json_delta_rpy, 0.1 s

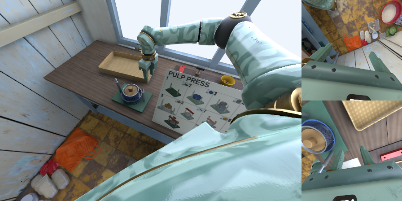R 547 -231 127, -1 0 -100, 46 -89 -1, 48. L 326 553 330, 0 0 -100, 0 100 0, 110. Base. Head -28 58. Camera 153 -33 556, 47 -25 -85, -47 -88 0

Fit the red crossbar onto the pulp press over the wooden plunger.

{"right": {"position": {"x": 1.1, "y": -25.6, "z": -5.6}, "rotation": {"roll": 0.1, "pitch": 0.0, "yaw": -7.8}, "grip": 0.46}}
